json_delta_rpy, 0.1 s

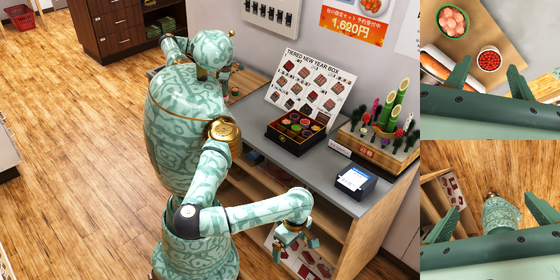R 165 -548 159, 1 0 -100, -94 -34 -1, 110. L 359 478 80, 0 -1 -100, -51 -86 1, 60. Base. Camera -238 -1050 1112, 24 73 -65, 94 -34 -4

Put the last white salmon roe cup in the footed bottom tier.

{"left": {"position": {"x": 0.5, "y": -0.3, "z": -7.7}, "rotation": {"roll": 0.0, "pitch": 0.2, "yaw": 0.0}}}
